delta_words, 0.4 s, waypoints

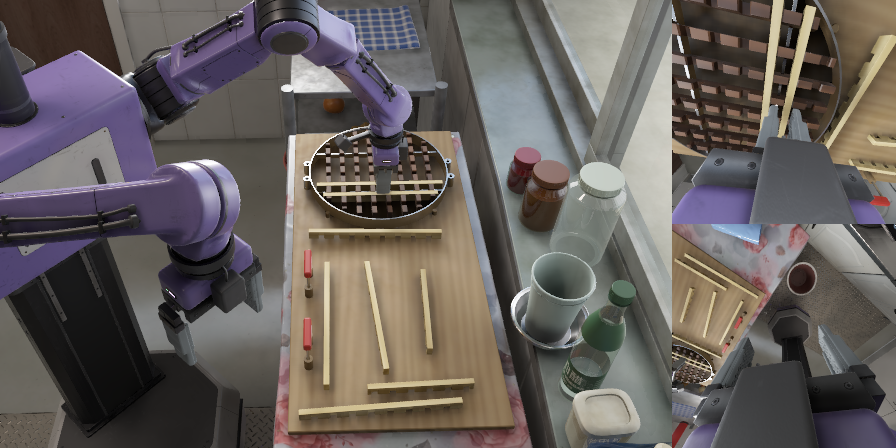R -146 682 478, 0 100 0, -69 0 -73, 94. L 91 1005 1069, 0 100 2, 3 2 -100, 19. Base. Camera 1074, -1 73 69, 100 1 0

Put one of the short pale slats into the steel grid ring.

R down 1 near 3 L right 10 up 5 near 106 tipaway 0 B500500500
